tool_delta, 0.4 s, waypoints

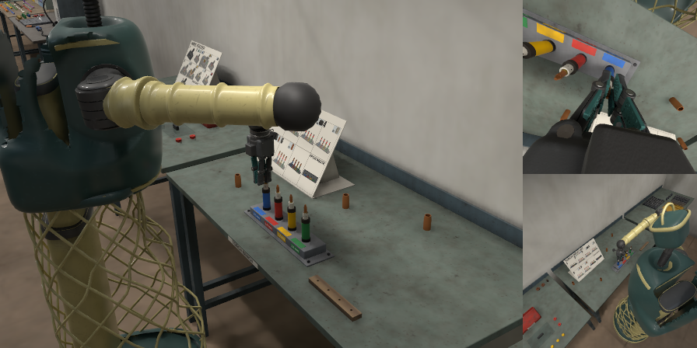R -39 801 1665, 0 100 0, -58 0 82, 8. Base. Camera 957, -2 43 90, 100 5 0

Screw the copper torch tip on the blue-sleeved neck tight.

R499505500500500559492 B500500500
